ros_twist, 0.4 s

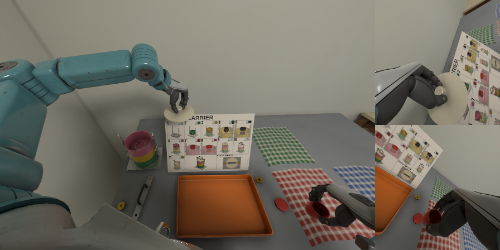R 363 -292 202, 0 0 -100, 99 16 0, 37, tips 15 17 124, 21 69 125, 4 69 125. L 500 217 327, 0 0 -100, -97 26 0, 20, tips 16 -28 124, 21 -63 125, 4 -63 125. Base. Head 22 44. Camera 129 31 632, 67 27 -70, 38 -93 0

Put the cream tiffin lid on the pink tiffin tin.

right_twist: {linear: {x: 0.000, y: 0.000, z: 0.000}, angular: {x: 0.00, y: 0.00, z: 0.00}}
right_gripper: {position: 0.022}
right_thumb: {thumb_x: 0.004, thumb_y: 0.000, thumb_z: 0.002}
right_index: {index_x: 0.000, index_y: 0.000, index_z: 0.000}
right_middle: {middle_x: 0.000, middle_y: 0.000, middle_z: 0.000}
left_twist: {linear: {x: 0.000, y: 0.000, z: 0.000}, angular: {x: 0.00, y: 0.00, z: 0.00}}
left_gripper: {position: 0.006}
left_thumb: {thumb_x: 0.000, thumb_y: 0.000, thumb_z: 0.000}
left_index: {index_x: 0.000, index_y: 0.000, index_z: 0.000}
left_middle: {middle_x: 0.000, middle_y: 0.000, middle_z: 0.000}
cmd_vel: {linear: {x: -0.003, y: 0.002}, angular: {z: 0.088}}
head: {pan: 0.00, tilt: 0.00}
